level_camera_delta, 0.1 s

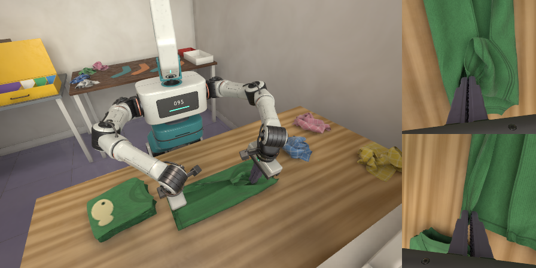R -152 621 467, -21 87 45, 38 50 -78, 5. L 171 611 522, -10 97 22, -40 -24 88, 2. Base. Camera 1450, -3 59 81, 100 6 0

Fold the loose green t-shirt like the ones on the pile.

R500500500500500500502 L502501498500500500498 B500500500
